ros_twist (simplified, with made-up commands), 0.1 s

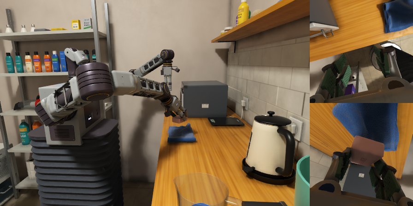R 608 49 137, 45 55 -70, -78 63 -1, 53. L 533 344 258, 0 -1 -100, 1 -100 1, 66. Camera 565 -1004 434, -9 97 -21, 100 9 -3

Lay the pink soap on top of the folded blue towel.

right_twist: {linear: {x: 0.003, y: 0.001, z: -0.087}, angular: {x: 0.00, y: 0.00, z: 0.00}}
right_gripper: {position: 0.046}
left_twist: {linear: {x: 0.000, y: 0.000, z: 0.000}, angular: {x: 0.00, y: 0.00, z: 0.00}}
left_gripper: {position: 0.065}
